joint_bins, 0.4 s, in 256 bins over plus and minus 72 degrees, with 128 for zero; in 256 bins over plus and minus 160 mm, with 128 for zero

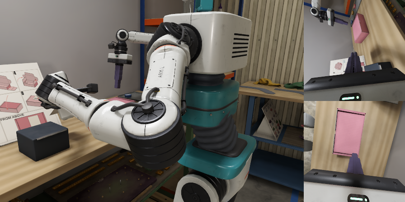R joints 91 20 -85 69 95 -88 -43, 558 -75 132, -1 17 -99, 100 4 0, 0. L joints 127 129 -133 129 118 -43 -131, 392 311 161, 70 -63 -34, -43 1 -90, 0. Torso joints 389. Base. Camera -267 742 361, 57 -78 -26, -80 -59 1

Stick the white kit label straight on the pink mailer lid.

128 128 128 128 128 128 128 0 104 88 136 143 86 167 196 0 127 128 128 128
